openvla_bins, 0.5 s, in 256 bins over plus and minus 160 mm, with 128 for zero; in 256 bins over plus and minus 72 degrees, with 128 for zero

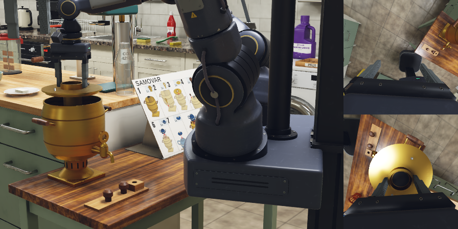R -301 -95 1553, -1 97 23, -99 -5 16, 69. L -289 -172 1046, 0 97 23, 27 -22 94, 110. Base. Camera 1289, 0 -97 -23

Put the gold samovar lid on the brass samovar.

128 137 130 128 128 128 137 128 128 128 128 128 128 255 128 128 128
